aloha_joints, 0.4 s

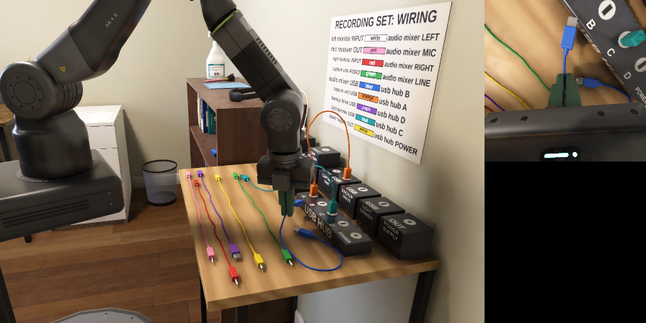R joints 36 55 85 14 34 -83, 465 -338 805, 17 5 -98, 57 -82 5, 2. Torso joints 478. Base. Camera 19 -835 1153, 52 79 -34, 84 -55 0
[0.634, 0.961, 1.491, 0.250, 0.598, -1.444, 0.02, 0.478, 0.000, 0.000, 0.000]

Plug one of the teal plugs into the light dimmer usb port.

[0.589, 1.011, 1.490, 0.186, 0.640, -1.638, 0.00, 0.478, 0.000, 0.000, 0.000]
